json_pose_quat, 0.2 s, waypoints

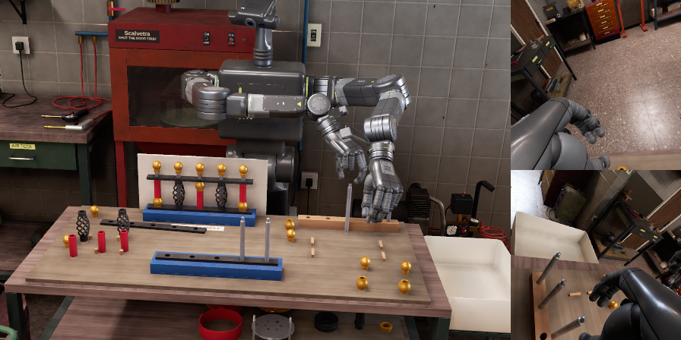R 393 287 1069, 6 7 -100, 64 76 9, 43, tips 15 18 125, 23 76 126, 6 76 125, -10 40 66, -21 39 59. L 712 310 1093, 14 -25 -96, -93 -35 -5, 22, tips 15 -28 124, 23 -66 125, 6 -65 125, -10 -40 66, -22 -39 60. Base. Camera 2189 118 1755, -93 -6 -35, -7 100 3
{"right": {"position": [0.393, 0.287, 1.069], "rotation": [0.016, 0.342, 0.938, 0.044], "gripper": 0.043, "thumb": [0.015, 0.018, 0.125], "index": [0.023, 0.076, 0.126], "middle": [0.006, 0.076, 0.125], "ring": [-0.010, 0.040, 0.066], "little": [-0.021, 0.039, 0.059]}, "left": {"position": [0.712, 0.310, 1.093], "rotation": [0.062, 0.813, -0.565, 0.130], "gripper": 0.022, "thumb": [0.015, -0.028, 0.124], "index": [0.023, -0.066, 0.125], "middle": [0.006, -0.065, 0.125], "ring": [-0.010, -0.040, 0.066], "little": [-0.022, -0.039, 0.060]}, "base": [0.000, 0.000, 0.000]}

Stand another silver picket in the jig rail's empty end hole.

{"right": {"position": [0.393, 0.287, 1.062], "gripper": 0.036, "thumb": [0.015, 0.024, 0.125], "index": [0.023, 0.071, 0.126], "middle": [0.006, 0.071, 0.125], "little": [-0.021, 0.040, 0.058]}, "left": {"position": [0.713, 0.310, 1.093]}}
